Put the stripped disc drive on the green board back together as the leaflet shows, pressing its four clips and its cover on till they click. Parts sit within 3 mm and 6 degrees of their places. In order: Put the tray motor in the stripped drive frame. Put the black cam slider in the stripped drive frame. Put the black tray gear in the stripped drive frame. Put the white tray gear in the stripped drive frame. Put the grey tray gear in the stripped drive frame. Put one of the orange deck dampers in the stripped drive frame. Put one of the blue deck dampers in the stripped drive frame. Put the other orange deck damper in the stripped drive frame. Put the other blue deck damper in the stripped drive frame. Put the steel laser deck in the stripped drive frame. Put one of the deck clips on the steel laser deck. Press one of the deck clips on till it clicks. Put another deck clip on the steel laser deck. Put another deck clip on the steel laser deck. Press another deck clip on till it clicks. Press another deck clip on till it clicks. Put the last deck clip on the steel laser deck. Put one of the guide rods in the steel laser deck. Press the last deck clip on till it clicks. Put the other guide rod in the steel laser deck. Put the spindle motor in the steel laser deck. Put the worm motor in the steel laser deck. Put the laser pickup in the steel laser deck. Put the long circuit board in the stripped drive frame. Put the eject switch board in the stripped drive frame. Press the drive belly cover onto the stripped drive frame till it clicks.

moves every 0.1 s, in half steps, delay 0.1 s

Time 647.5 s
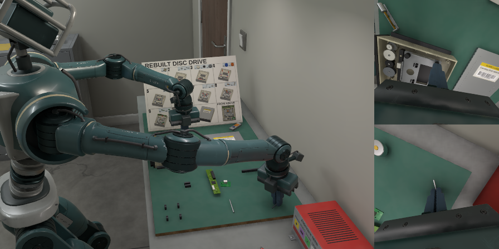C528 R567688466512598513571501429002e495614428 L496680552501600500597499523000e429613585

hold
hold
R503488502 L500522500
R501472506499502502500e498474492 L500506500
R482460520500508500500 L500490500e501486503
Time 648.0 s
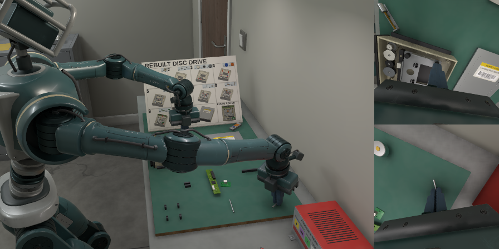C528 R567686467512598513570501429002e495614427 L496680552500600500597500523000e429613585

R459458538500512500500 L499470504
R437466557500516500500 L497444529
R426482569499518502500 L492434559500500500530
R423492574499518502500 L492436586
